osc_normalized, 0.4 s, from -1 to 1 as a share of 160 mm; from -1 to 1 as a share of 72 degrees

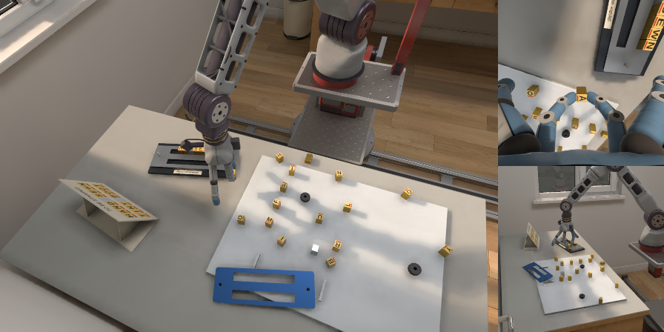R 810 -183 86, -1 0 -100, -92 -40 0, 126, tips 18 -98 131, 18 104 128, -18 15 150, -18 -14 149. Camera 1184 109 758, -50 -29 -82, -39 92 -8

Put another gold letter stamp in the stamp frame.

[-0.106, -0.543, 0.003, 0.001, -0.002, -0.029, -1.00, 0.000, 0.000, 0.000, 0.000, 0.000, 0.000, 0.000, 0.000, 0.000, 0.000, 0.000, 0.000]
